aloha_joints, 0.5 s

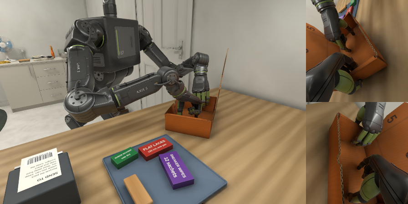R joints 35 39 -45 109 53 -66 -11, 466 -120 17, 11 -6 -99, 54 84 1, 47, tips 13 3 124, 15 87 125, 6 44 73, -10 41 65, -21 40 58. L joints 37 16 -37 95 53 -85 -41, 472 33 26, 13 8 -99, -12 99 7, 22, tips 15 -34 123, 21 -70 125, 4 -71 126, -13 -70 121, -27 -67 109. Torso joints 373. Base. Camera 610 -737 349, -42 83 -38, 90 44 -3
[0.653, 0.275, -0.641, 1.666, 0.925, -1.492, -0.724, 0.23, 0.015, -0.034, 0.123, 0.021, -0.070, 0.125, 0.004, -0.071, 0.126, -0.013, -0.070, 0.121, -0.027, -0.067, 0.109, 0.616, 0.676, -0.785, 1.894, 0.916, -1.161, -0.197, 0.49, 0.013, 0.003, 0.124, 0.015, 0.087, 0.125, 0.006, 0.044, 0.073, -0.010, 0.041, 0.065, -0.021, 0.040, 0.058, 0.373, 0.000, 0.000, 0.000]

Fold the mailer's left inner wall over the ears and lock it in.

[0.671, 0.266, -0.663, 1.645, 0.904, -1.515, -0.717, 0.00, 0.019, -0.062, 0.111, 0.020, -0.051, 0.120, 0.004, -0.059, 0.122, -0.012, -0.064, 0.120, -0.027, -0.065, 0.109, 0.579, 0.684, -0.788, 1.869, 0.917, -1.108, -0.227, 0.46, 0.015, 0.007, 0.125, 0.015, 0.087, 0.126, 0.006, 0.044, 0.072, -0.010, 0.041, 0.065, -0.021, 0.039, 0.058, 0.372, 0.000, 0.000, 0.000]
